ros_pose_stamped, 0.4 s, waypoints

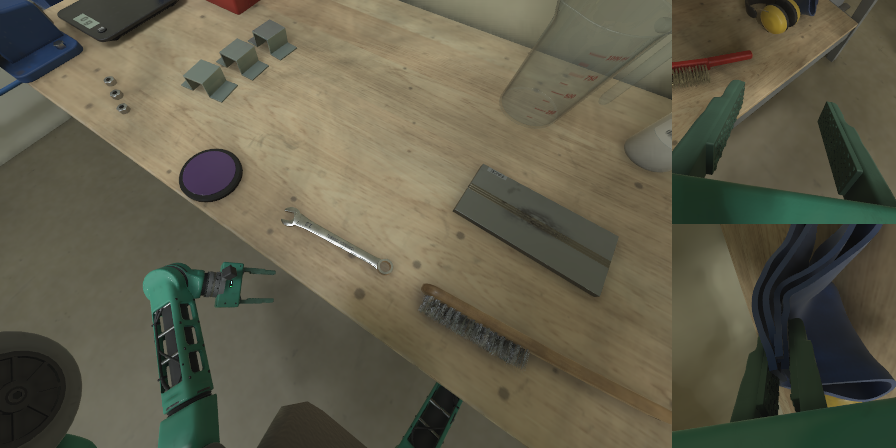R 487 -298 352, 79 13 -60, -59 -10 -80, 10. L 200 223 531, 49 -69 -53, -82 -57 0, 66. Base. Camera 247 31 1202, 30 20 -93, 55 -83 0
right_pose: {position: {x: 0.4868, y: -0.2980, z: 0.3517}, orientation: {x: -0.683, y: 0.577, z: -0.289, w: 0.341}}
right_gripper: {position: 0.0103}
left_pose: {position: {x: 0.1995, y: 0.2228, z: 0.5312}, orientation: {x: 0.776, y: -0.404, z: 0.430, w: 0.224}}
left_gripper: {position: 0.0664}
base: {forward: 0.0000, left: 0.0000, turn_left: 0.000}

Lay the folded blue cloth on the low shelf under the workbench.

right_pose: {position: {x: 0.4264, y: -0.3116, z: 0.2952}, orientation: {x: -0.683, y: 0.579, z: -0.288, w: 0.340}}
right_gripper: {position: 0.0003}
left_pose: {position: {x: 0.1991, y: 0.2227, z: 0.5311}, orientation: {x: 0.776, y: -0.404, z: 0.430, w: 0.224}}
